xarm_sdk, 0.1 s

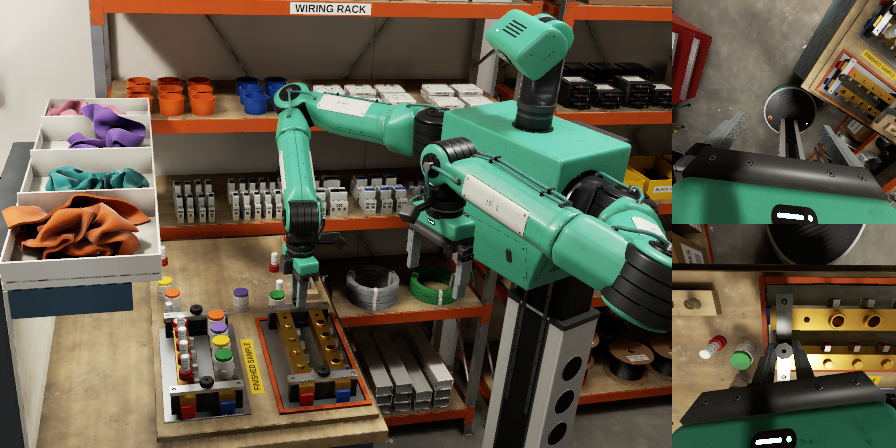R 378 -324 96, 1 0 -100, 17 99 0, 25. L 400 141 395, 0 0 -100, 0 -100 0, 110. Base. Camera 1224 999 1039, -52 -74 -43, -83 55 6
right.set_servo_cartesian([378.2, -324.3, 95.9, -180.0, 0.4, 170.3])
right.set_gripper_position(192)
left.set_servo_cartesian([400.2, 140.6, 395.1, -180.0, 0.2, 0.0])
left.set_gripper_position(850)
base.move(0.0, 0.0, 0.0)

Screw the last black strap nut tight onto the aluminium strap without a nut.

right.set_servo_cartesian([377.5, -324.3, 95.9, -180.0, 0.3, 159.3])
right.set_gripper_position(0)
left.set_servo_cartesian([400.1, 140.6, 395.1, -180.0, 0.1, 0.0])
